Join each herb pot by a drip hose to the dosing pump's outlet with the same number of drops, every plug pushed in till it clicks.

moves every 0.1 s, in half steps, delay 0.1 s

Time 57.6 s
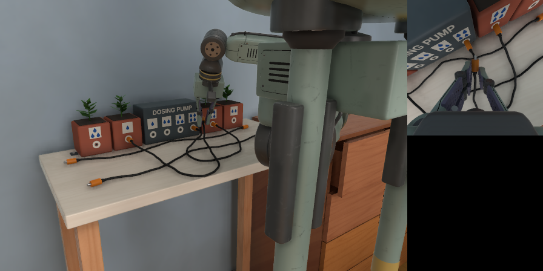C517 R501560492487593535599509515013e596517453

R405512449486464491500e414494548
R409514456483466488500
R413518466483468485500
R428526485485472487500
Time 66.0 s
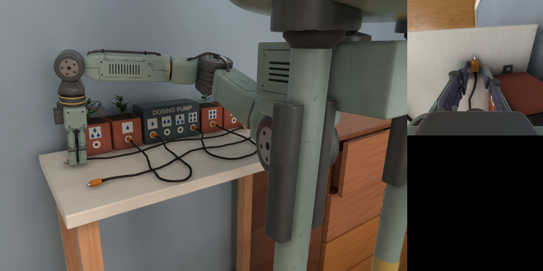C517 R416574452490599510452486587030e510522465

hold
R500500500
hold
hold
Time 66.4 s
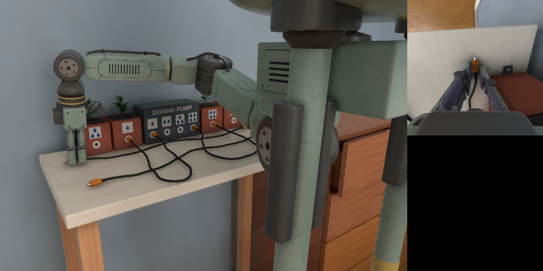C517 R416574452490599510452486587014e510522465

hold
hold
hold
hold
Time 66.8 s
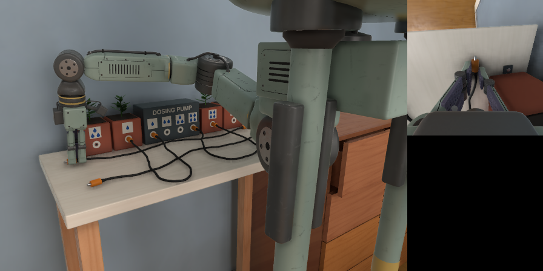C517 R416574452490599510452486587014e510522465

hold
R501496499501504504500
R502492496503508509500
R503488494502514514500
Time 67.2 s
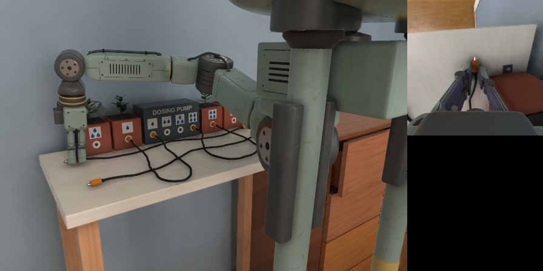C517 R416574452488599511454485588014e511522465

R503486494502518520500
R506482495502524523500
R509476492501528524500
R510474488498532524500e539484507
